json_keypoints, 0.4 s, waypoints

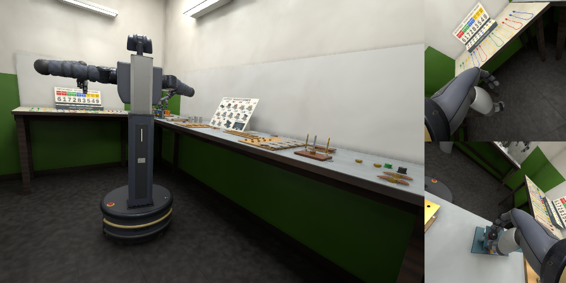R 574 -274 928, 0 1 -100, -7 100 1, 26, tips 15 26 124, 23 67 125, 6 67 125, -10 41 66, -21 39 60. L 452 393 1027, 0 0 -100, -99 -14 0, 42, tips 15 -18 125, 24 -75 125, 6 -76 125, -10 -40 66, -21 -39 59. Base. Camera -1510 121 1025, 89 -42 -19, -41 -91 8
{"right": {"points": [573.7, -276.1, 1048.3, 575.7, -297.5, 928.0, 572.4, -251.2, 928.7], "thumb": [15.4, 25.9, 124.3], "index": [23.3, 67.2, 125.3], "middle": [5.8, 67.4, 125.4], "ring": [-9.7, 40.7, 65.9], "little": [-21.0, 38.7, 59.9]}, "left": {"points": [452.0, 392.9, 1147.1, 421.2, 388.5, 1027.1, 482.8, 397.5, 1027.1], "thumb": [15.5, -18.1, 124.5], "index": [23.6, -75.0, 125.3], "middle": [6.3, -75.8, 125.3], "ring": [-9.8, -40.4, 65.9], "little": [-21.5, -38.8, 59.5]}, "base": [0.0, 0.0, 0.000]}

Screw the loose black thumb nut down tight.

{"right": {"points": [574.9, -275.9, 1048.5, 584.4, -290.0, 928.2, 564.0, -258.0, 928.9], "thumb": [15.0, 30.8, 124.6], "index": [23.4, 63.4, 125.3], "middle": [5.8, 62.8, 125.4], "ring": [-9.8, 40.8, 65.2], "little": [-20.7, 38.6, 59.9]}, "left": {"points": [451.7, 392.8, 1147.0, 421.1, 389.2, 1026.9, 482.8, 397.9, 1027.1], "thumb": [15.9, -18.2, 124.7], "index": [23.6, -75.1, 125.3], "middle": [6.4, -75.9, 125.3], "little": [-21.3, -38.7, 59.6]}, "base": [-0.1, 0.0, 0.000]}
